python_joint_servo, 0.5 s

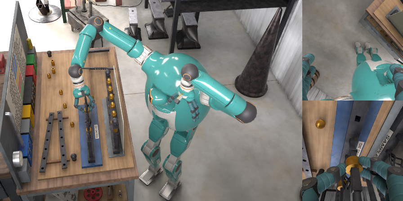R joints -32 132 33 106 -41 53 40, 421 -303 1014, 10 33 -94, -92 39 4, 19, tips 0 -18 144, 12 18 145, -12 19 146. L joints 133 80 -66 112 -42 113 -15, 276 208 1276, 0 0 -100, 0 -100 0, 126, tips 0 75 145, 12 -74 147, -12 -74 147. Torso joints 473. Base. Camera 1212 689 2446, -55 -39 -73, -63 78 6
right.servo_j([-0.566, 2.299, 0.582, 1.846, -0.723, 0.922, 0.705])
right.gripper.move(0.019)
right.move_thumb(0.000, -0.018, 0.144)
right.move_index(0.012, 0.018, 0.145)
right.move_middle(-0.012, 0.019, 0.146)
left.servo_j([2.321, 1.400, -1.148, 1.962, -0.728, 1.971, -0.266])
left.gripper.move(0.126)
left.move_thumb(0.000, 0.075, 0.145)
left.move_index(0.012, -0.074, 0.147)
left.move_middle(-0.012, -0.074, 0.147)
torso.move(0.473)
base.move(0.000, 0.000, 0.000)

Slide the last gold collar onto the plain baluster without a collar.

right.servo_j([-0.639, 2.324, 0.571, 1.854, -0.720, 0.834, 0.673])
right.gripper.move(0.004)
right.move_thumb(0.000, 0.015, 0.126)
right.move_index(0.012, -0.011, 0.131)
right.move_middle(-0.012, -0.013, 0.129)
left.servo_j([2.320, 1.399, -1.149, 1.960, -0.729, 1.971, -0.267])
